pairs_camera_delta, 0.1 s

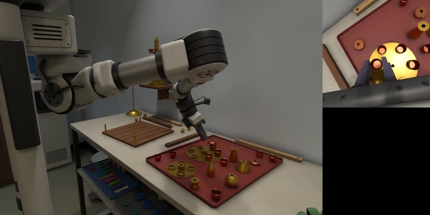R 181 121 876, 50 81 32, 26 22 -94, 27. Base. Camera 387, -1 -97 -22

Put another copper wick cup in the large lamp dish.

position x=-30 y=+6 z=+6 rotation rx=-0.1 ry=-0.1 rz=+0.3 grip=-12
